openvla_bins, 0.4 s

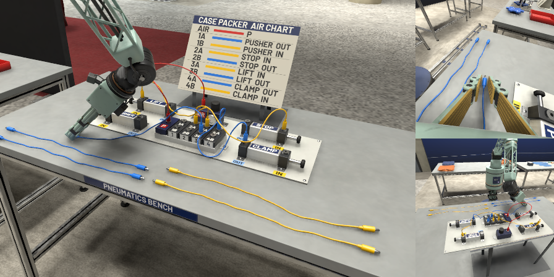R -436 -25 1110, -72 53 45, 18 -48 86, 21. Camera 567, 3 -87 -49

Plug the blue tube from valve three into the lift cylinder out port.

128 128 128 128 128 128 0
